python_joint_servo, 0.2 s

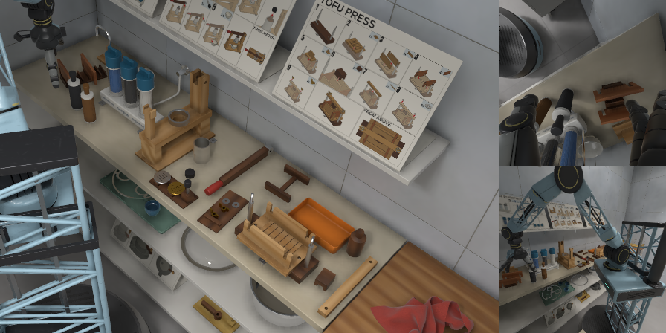R joints -15 36 -31 101 20 47 -22, 729 -114 157, 2 -6 -100, 100 -4 3, 152, tips 0 -93 176, 30 125 157, 0 91 178, -30 125 157. Torso joints 480. Camera -1097 -153 1422, 66 -27 -70, -30 -95 9
arm.servo_j([-0.260, 0.633, -0.550, 1.759, 0.353, 0.819, -0.391])
arm.gripper.move(0.152)
arm.move_thumb(0.000, -0.093, 0.176)
arm.move_index(0.030, 0.125, 0.157)
arm.move_middle(0.000, 0.091, 0.178)
arm.move_ring(-0.030, 0.125, 0.157)
torso.move(0.480)

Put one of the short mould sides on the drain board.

arm.servo_j([-0.192, 0.737, -0.488, 1.613, 0.389, 0.860, -0.512])
arm.move_middle(0.000, 0.090, 0.178)
